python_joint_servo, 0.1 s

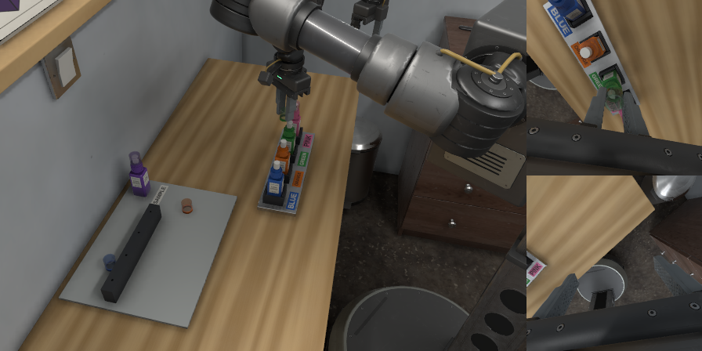R joints 107 33 -112 99 -76 12 155, 541 -266 203, 0 0 -100, 0 -100 0, 110. L joints 103 15 -113 101 -69 9 75, 510 118 162, 0 0 -100, 98 -17 0, 24. Torso joints 769. Base. Camera -69 847 815, 48 -55 -68, -73 -68 3
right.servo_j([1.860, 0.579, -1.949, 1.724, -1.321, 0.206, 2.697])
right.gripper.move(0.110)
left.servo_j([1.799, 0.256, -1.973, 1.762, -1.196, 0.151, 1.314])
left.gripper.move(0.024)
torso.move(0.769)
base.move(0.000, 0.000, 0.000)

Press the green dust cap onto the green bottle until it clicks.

right.servo_j([1.860, 0.578, -1.949, 1.724, -1.321, 0.206, 2.697])
left.servo_j([1.788, 0.225, -1.962, 1.753, -1.196, 0.147, 1.340])
left.gripper.move(0.014)
base.move(0.000, 0.000, -0.001)
